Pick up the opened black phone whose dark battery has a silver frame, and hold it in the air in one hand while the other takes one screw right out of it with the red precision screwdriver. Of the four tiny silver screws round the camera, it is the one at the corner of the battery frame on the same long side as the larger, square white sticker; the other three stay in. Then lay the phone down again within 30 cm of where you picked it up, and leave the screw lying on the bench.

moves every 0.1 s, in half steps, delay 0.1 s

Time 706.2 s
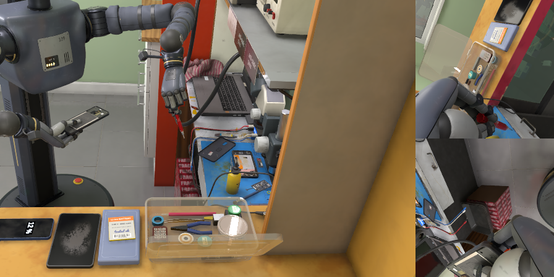C532 R420685545567485573523597499001t515537625i522553626m503553626r488551620l473550609e301662507 L496674558537593495516498599000t516457624i525447626m506451623r489457556l478458551e492629663

L549564459495488464500
L535562451497488462500
L523562442497488462500
L512562435498488460500e483542409
L505560429500488459500e475542403
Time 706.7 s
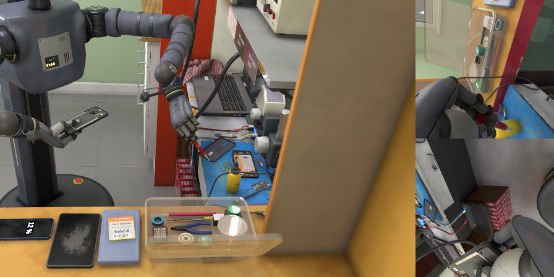C532 R420685545567485573523597499001t514537625i521554626m503553626r488551620l473550609e301662507 L510691546565576498505498600000t516457624i525447626m506451623r489457556l478458551e492638649

Re498500500 L501558428500488459500e464548398
L502558435499488461500
Rt503530486i498478489l500499500 L503558445499490463500
L504556460499494463500
L504556474499498465500
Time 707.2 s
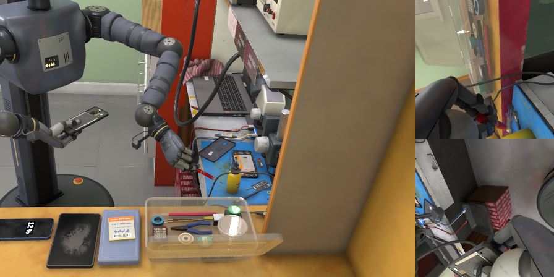C532 R420685545567485573523597499001t514537625i521554626m503553626r488551620l473549609e301662507 L513706529587548507493497600000t516457624i525447626m506451623r489457556l478458551e482652624

Rr501496498l503498499 L504552484499498469500
L504546491500500475500
L503534497499500481500e476528482
Ri498477489l501500500 L502522499499500487500
L500510498500502492500
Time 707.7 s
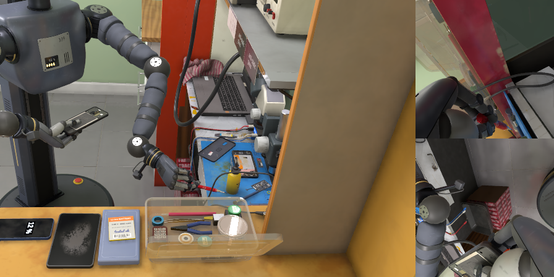C532 R420685545567485573523597499001t515537625i521554626m503553626r488551619l474548609e301662507 L514719525597524509491499600000t516457624i525447626m506451623r489457556l478458551e473665614

Rl499500500 L500504500
hold
hold
L504500501
L508502502
